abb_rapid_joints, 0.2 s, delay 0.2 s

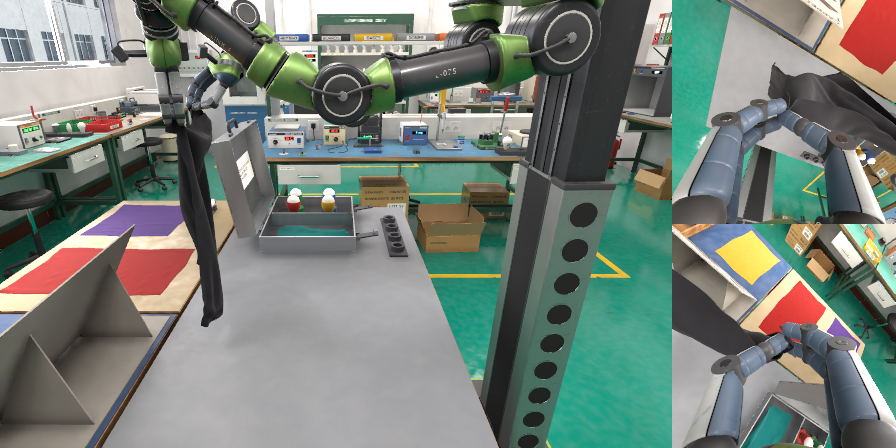R joints -12 60 74 31 -112 58, 805 -20 521, 70 12 -71, 57 -68 45, 0, tips 0 -4 140, 12 7 144, -12 8 144. L joints 4 71 56 40 -108 127, 772 206 524, 0 1 -100, 37 -93 0, 0, tips 0 3 140, 12 -6 144, -12 -8 145. Torso joints 715. Base. Camera 456 1003 634, 1 -92 -39, -100 0 -1
T_ROB_R: MoveAbsJ [-11.8,60.1,73.8,31.4,-112.5,58.1], vmax, fine, tool0;
T_ROB_R: g_MoveTo 0.0;
T_ROB_R: Set_thumb [0.0,-3.9,140.5];
T_ROB_R: Set_index [11.5,6.6,144.2];
T_ROB_R: Set_middle [-11.5,8.0,144.5];
T_ROB_L: MoveAbsJ [4.3,71.2,56.4,40.0,-108.4,126.6], vmax, fine, tool0;
T_ROB_L: g_MoveTo 0.0;
T_ROB_L: Set_thumb [0.0,3.0,139.9];
T_ROB_L: Set_index [11.5,-6.1,143.8];
T_ROB_L: Set_middle [-11.5,-8.5,144.7];
Set_torso [715.2];
Set_base [0.0,0.0,0.0];

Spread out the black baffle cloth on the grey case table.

T_ROB_R: MoveAbsJ [-10.8,55.5,79.6,32.8,-112.0,61.6], vmax, fine, tool0;
T_ROB_R: Set_thumb [0.0,12.2,131.1];
T_ROB_R: Set_index [11.5,-9.4,136.5];
T_ROB_R: Set_middle [-11.5,-8.2,136.4];
T_ROB_L: MoveAbsJ [5.1,65.8,64.4,40.8,-110.4,127.9], vmax, fine, tool0;
T_ROB_L: Set_thumb [0.0,-12.8,130.8];
T_ROB_L: Set_index [11.5,8.0,136.7];
T_ROB_L: Set_middle [-11.5,8.9,136.4];
Set_base [0.0,0.1,0.0];
